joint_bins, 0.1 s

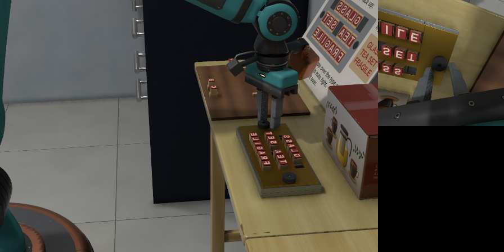R joints -10 8 109 0 63 -30, 691 109 42, 0 0 -100, -64 77 0, 29. Camera 613 -1014 606, -7 88 -46, 100 7 -2

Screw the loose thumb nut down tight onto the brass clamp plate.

129 126 130 128 128 127 68
